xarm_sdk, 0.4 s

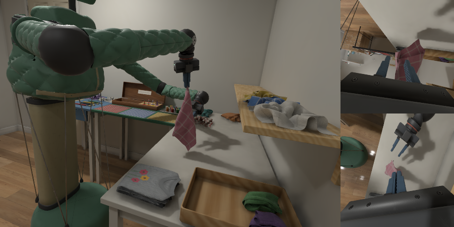R 728 29 1131, 4 31 -95, 85 49 20, 2. L 721 125 931, -25 -83 -50, 96 -29 0, 39. Base. Camera 931 -849 1213, -29 92 -25, 94 32 8
right.set_servo_cartesian([727.8, 29.2, 1131.1, 168.1, -14.1, 123.1])
right.set_gripper_position(13)
left.set_servo_cartesian([721.1, 125.5, 931.4, 179.6, 59.9, 72.8])
left.set_gripper_position(301)
base.move(0.0, 0.0, 0.0)

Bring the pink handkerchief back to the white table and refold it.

right.set_servo_cartesian([727.9, 29.1, 1131.1, 168.1, -14.1, 123.2])
right.set_gripper_position(3)
left.set_servo_cartesian([713.0, 96.1, 914.8, 180.2, 65.6, 73.3])
left.set_gripper_position(169)
